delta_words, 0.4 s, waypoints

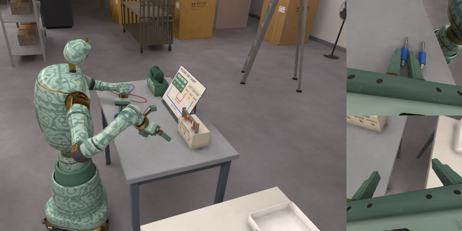R -23 778 1085, 60 73 33, 69 -25 -68, 110. L -317 1055 1710, -2 64 -77, -100 0 3, 15. Base. Camera 1072, 3 52 85, 100 -5 0

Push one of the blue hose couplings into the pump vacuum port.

L right 2 up 25 away 5 ccw 3 close 15 B500500500
